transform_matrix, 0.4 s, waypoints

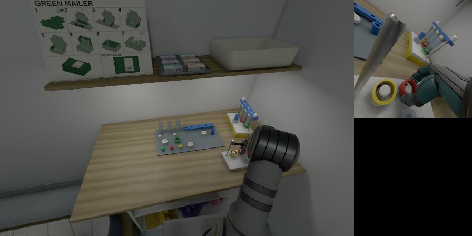R 475 -282 53, 0 0 -100, 82 -58 0, 37, tips 13 14 104, 18 63 105, 3 63 105. Base. Camera 24 149 709, 76 -8 -64, -10 -99 0
matrix: 0.577 0.817 0.005 0.475 0.817 -0.577 -0.002 -0.282 0.001 0.005 -1.000 0.053; gripper: 0.037; thumb: 0.013 0.014 0.104; index: 0.018 0.063 0.105; middle: 0.003 0.063 0.105
base: 0.000 0.000 0.000

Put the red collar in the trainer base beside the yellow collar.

matrix: 0.576 0.817 0.005 0.475 0.817 -0.576 -0.002 -0.282 0.001 0.005 -1.000 0.045; gripper: 0.022; thumb: 0.014 0.028 0.102; index: 0.017 0.054 0.103; middle: 0.004 0.058 0.104
